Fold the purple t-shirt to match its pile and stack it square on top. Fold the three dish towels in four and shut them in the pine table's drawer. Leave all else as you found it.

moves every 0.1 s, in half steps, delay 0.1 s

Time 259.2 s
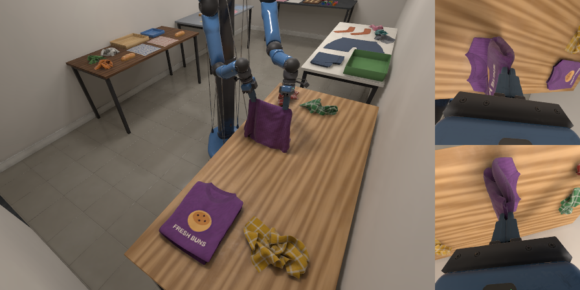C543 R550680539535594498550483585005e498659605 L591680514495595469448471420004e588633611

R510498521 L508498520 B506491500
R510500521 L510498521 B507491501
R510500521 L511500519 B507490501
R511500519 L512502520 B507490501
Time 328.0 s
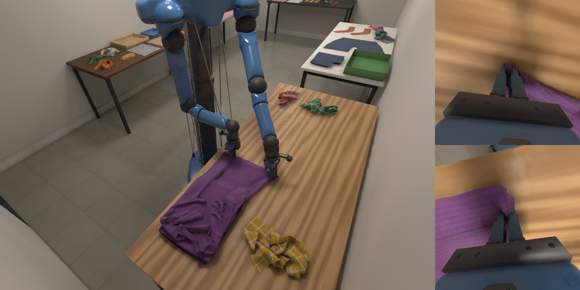C543 R515747489500600499555500583012e451682536 L571747449517598488444499417013e550648523

R500506500502500501496 L502508505502500501496
hold
L502506505
R500504500
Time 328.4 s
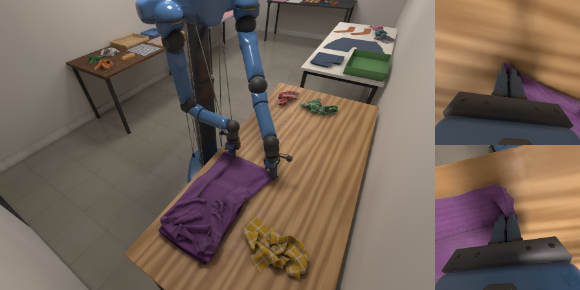C543 R515747489500600500555500583008e452682536 L571747449517598488444499417009e551646522

R499504502500500500497 L502506505503500499497
L502508505503500499504
R500504500500500500504 L502508505500500500490
L502506505500500500497
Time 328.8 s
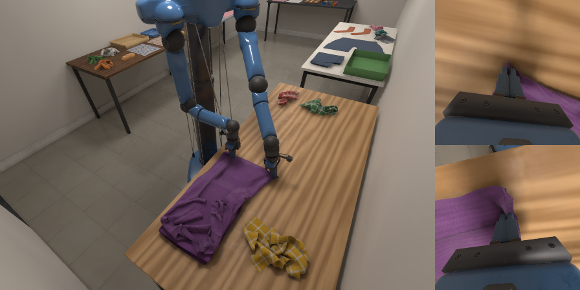C543 R515747489500600499555501583004e451682536 L571747449517598488444500417006e551645521

R500506500502500501495
L502506505
R500504500 L500506504
hold
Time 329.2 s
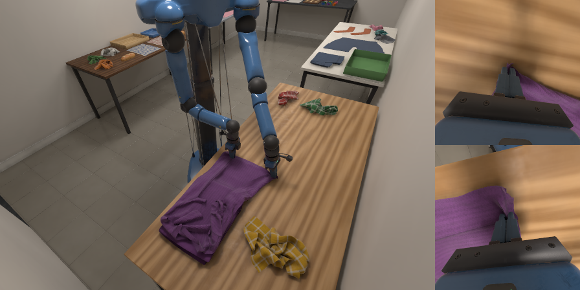C543 R515747489500600500555500583006e452682536 L572747449517598488444499417004e550649524

hold
L500508504
hold
R500504500
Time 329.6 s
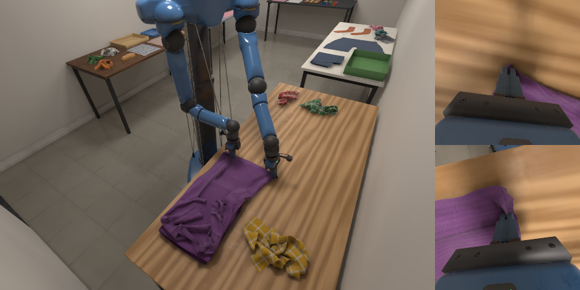C543 R515747489500600500555500583003e452682536 L572747449517598488444499417004e550648523

hold
L500506504
hold
hold
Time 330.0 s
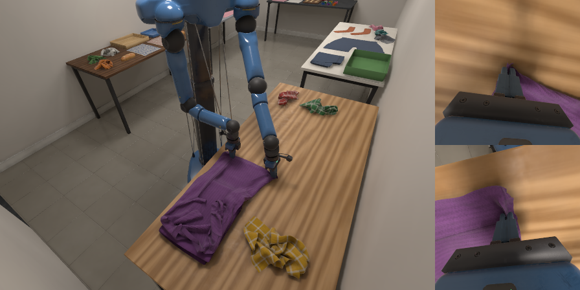C543 R515747489500600500555500583003e452682536 L572747449517598488444499417004e550649523

hold
R501492503 L503496504501500498500
R504482505501500498500 L507484508
R510476510 L511476513499498497500
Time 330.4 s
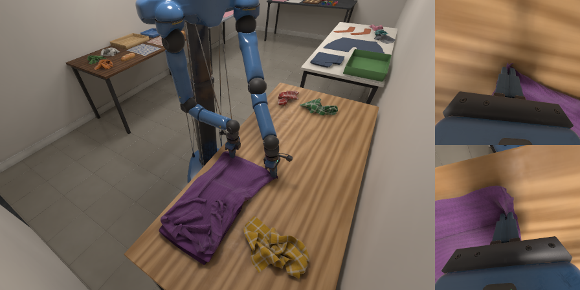C543 R516746489500600500555500583003e451682536 L572746449518598488444500417004e550654528

R516474517 L515474519498498495500
R522478523 L522478526
R525486529 L528486529
R529492531 L530492530
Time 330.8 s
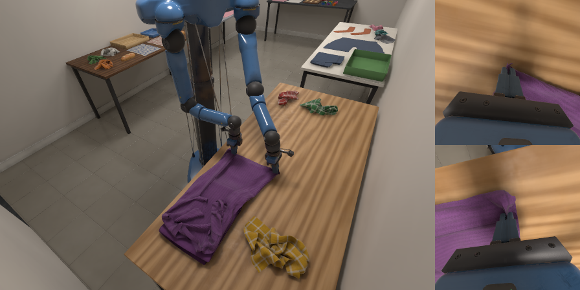C543 R519742493500600500555500583003e452682537 L575741453520597487445501416004e549661535

R529496531 L529496530
R528496529 L532498529
R527496526 L531498526
R521498520 L525498520
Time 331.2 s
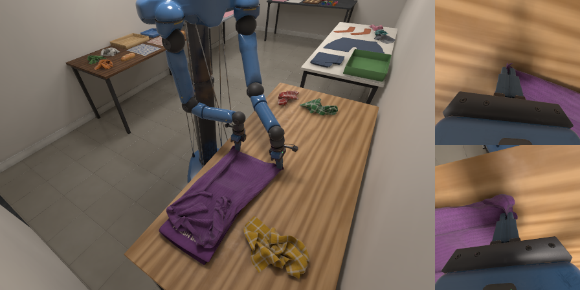C543 R525740499500600500555500583003e454681537 L582740459520597487445500416004e551666543

R515500515 L517498516
R508500507
L502500501
hold
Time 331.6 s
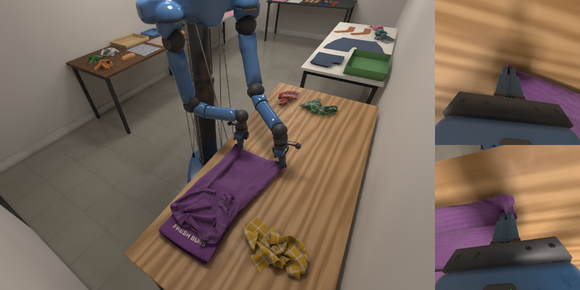C543 R528740503500600500555500583003e456681536 L586740463520597487445500416004e552668546

hold
hold
hold
hold
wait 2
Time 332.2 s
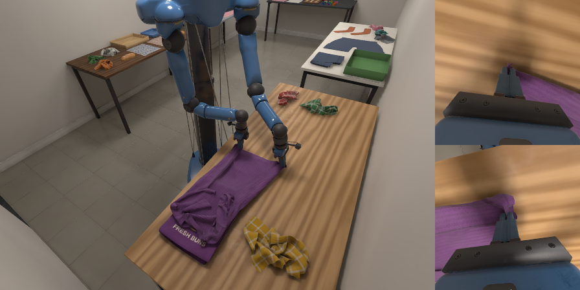C543 R528740503500600500555500583003e456681536 L586740463520597488445501416004e552667545

B499501500
B497505500
B495510500
B492516500
B489520500
